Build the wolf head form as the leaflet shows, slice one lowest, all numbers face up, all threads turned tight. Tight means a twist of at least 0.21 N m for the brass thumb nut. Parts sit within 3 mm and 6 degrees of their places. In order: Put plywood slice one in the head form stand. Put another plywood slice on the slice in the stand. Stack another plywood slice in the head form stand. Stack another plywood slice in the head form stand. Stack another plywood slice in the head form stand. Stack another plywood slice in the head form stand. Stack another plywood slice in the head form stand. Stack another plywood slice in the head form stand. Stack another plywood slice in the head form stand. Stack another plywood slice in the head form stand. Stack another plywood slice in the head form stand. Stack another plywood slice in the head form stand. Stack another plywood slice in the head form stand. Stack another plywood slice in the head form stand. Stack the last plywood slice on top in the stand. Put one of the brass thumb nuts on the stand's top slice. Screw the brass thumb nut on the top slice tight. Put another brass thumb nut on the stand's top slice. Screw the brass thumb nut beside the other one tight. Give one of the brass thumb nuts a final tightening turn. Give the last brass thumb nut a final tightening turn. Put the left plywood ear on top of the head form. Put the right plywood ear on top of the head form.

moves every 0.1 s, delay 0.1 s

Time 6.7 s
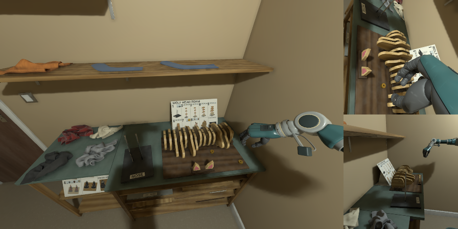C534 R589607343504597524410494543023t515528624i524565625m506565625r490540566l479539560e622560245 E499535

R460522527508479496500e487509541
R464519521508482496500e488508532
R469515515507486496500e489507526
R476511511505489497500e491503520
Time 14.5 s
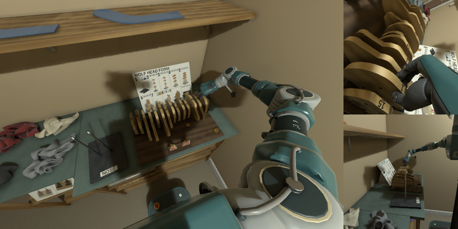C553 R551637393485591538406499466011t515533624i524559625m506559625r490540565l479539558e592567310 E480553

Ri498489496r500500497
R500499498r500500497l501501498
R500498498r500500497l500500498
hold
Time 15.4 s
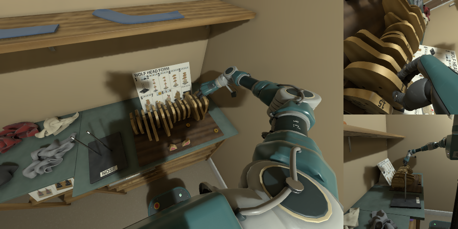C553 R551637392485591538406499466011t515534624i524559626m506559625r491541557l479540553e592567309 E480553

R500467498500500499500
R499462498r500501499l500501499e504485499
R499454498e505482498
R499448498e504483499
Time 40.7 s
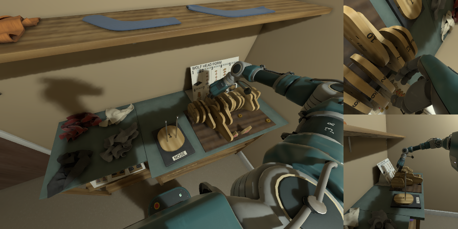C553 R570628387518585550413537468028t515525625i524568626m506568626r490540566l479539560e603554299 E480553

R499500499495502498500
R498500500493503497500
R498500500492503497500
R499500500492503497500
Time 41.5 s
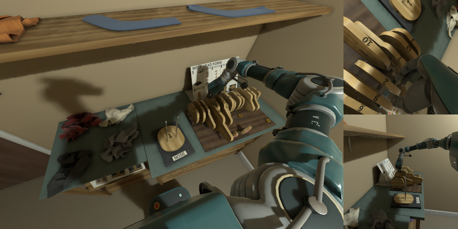C553 R570631387527591533413537468028t515525625i524568626m506568626r490540566l479539560e597554307 E480553

R499519498
R499519499
R499516499t500504500i500495500m500496500
R500510498t500506500i500493500m500494500
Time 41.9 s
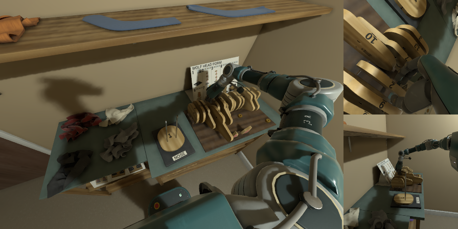C553 R570639387528591532413538468028t515526625i524568626m506568626r490540566l479539560e595557308 E480553

R500504498t500506500i500493500m500494500
Rt500505500i500493500m500494500
R499500499t500500499i500498499m500494499
R500500499t500500499m500494499
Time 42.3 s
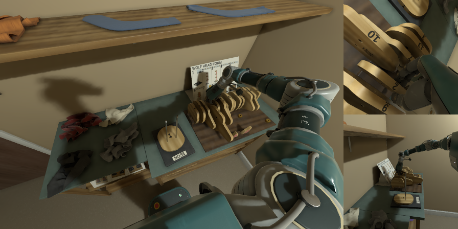C553 R570641387527591532413538468016t515530625i524561627m506561626r490540566l479539560e595558309 E480553

R500501499t500506499i499495499m500498499
Rt501516496i499492498m500497498r500500498l500500498
Rt502523493i498489497m500494497r500500497
R500499498500500500500t502524492i498488496m500492496l501500497
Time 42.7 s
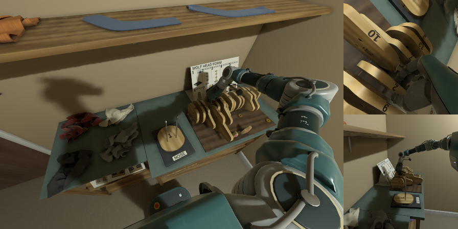C553 R570641387527591532413538468014t515530625i524560626m506559625r490540565l479539559e594559309 E480553

Rm499491496r500500497
R500498499t502522493m499491496r500500497l501501498
R500489499l500500498e500493500
R500479499500500501500r500500497l500500498
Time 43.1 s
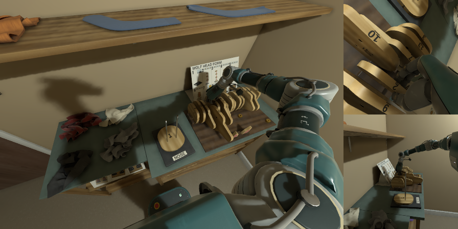C553 R570641387527591532413537468013t515531625i524560626m506559625r490540561l479540556e594559309 E480553

R501475496500500505500
R503476493499499509500r500501497l500501498
R505474491498499512500
R505471490498500513500
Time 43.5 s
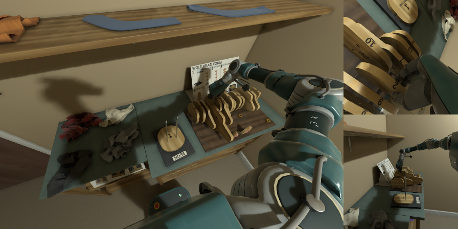C553 R571632386520593532410530467012t515532624i524560626m506559625r490540559l479540554e597555306 E480553

R505462485498500509500t501519493i498488496r500501498l500501498
R505453481
R505448481
R504450484r499502499
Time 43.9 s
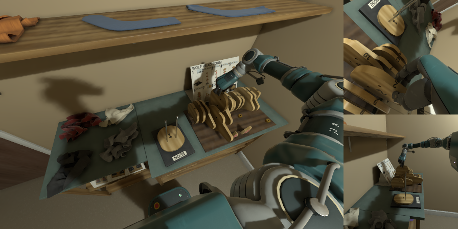C553 R573614379507595529407517466011t515533624i524559626m506559625r490542556l478541551e603553299 E480553

R498459489501500497500
R490470491502500493500
R481482489504500489500
R475491486505500485500
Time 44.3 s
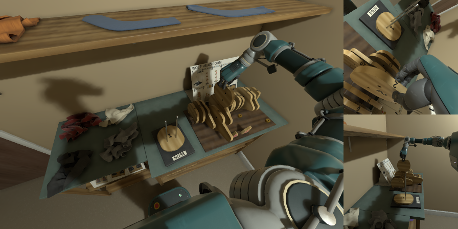C553 R571599375514594532409524467011t515533624i524559626m506559625r489543556l478542551e607550294 E480553

R471495483506500483500
R470495483507500482500e497494503
R470495483507500482500
R471496483507500482500
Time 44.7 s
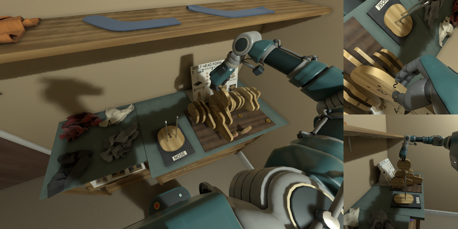C553 R560597369536584540418549470011t515533624i524559626m506559625r489543556l478542551e607549294 E480553

R471498483507500482500
R471497483507500482500
R471496483506500482500e481492523
R471497483506500482500e476490526
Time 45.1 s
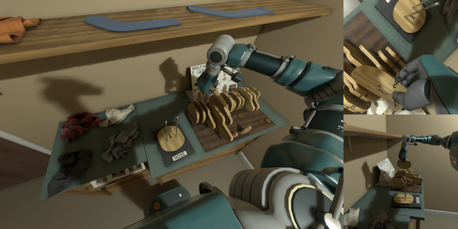C553 R549595363557567548435572477011t515533624i524559626m506559625r489543556l478542551e602547301 E480553

R470497483507500482500
R469498481507500481500
R467499480506500481500
R464500479506500482500e451488532
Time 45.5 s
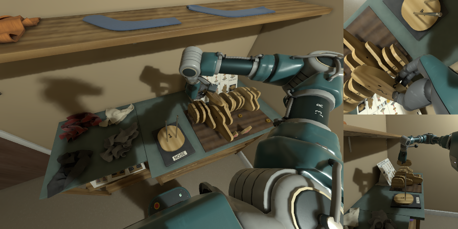C553 R537593356572544553457589484011t515533624i524559626m506559625r489543556l478542551e590543313 E480553

R461501478507500482500e438478531
R460501476507500482500e429469526
R460502476507501482500e420468519
R461502476507501482500e415473511
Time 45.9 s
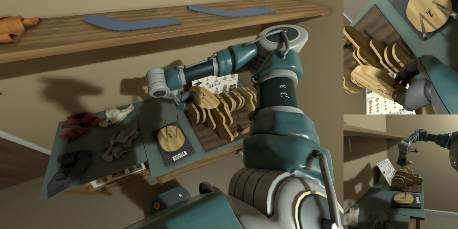C553 R521593347580519556482598493011t515533624i524559626m506559625r489543556l478542551e564534326 E480553

R462502477506500482500e416479503
R464502479506500484500e422488496
R471501482505500487500e439496493
R479501486504500490500
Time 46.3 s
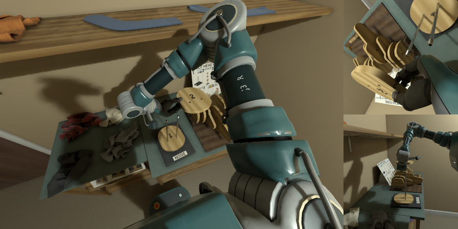C553 R506593339582493556507600503011t515533624i524559626m506559625r489543556l478542551e529525328 E480553

R489500492
R496500497501500498500
hold
hold
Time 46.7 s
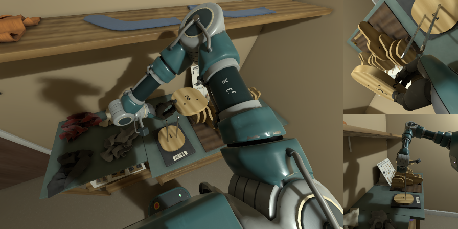C553 R502593336582485556514599506011t515533624i524559626m506559625r489543556l478542551e518526327 E480553

hold
hold
B500504500
B499516500
B498531500
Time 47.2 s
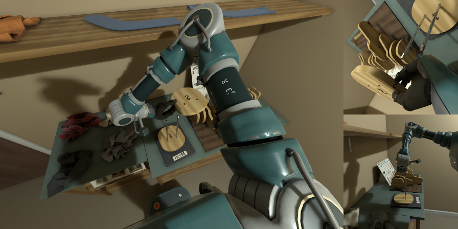C553 R502593336582486556514599506011t515533624i524559626m506559625r489543556l478542551e517526327 E480553

B498541500
B498543501
B498536501
B498521500
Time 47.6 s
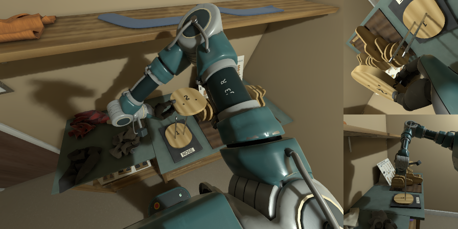C553 R501593336581485556514599506011t515533624i524559626m506559625r489543556l478542551e517526327 E480553

Rt502519493i497487495
hold
hold
hold
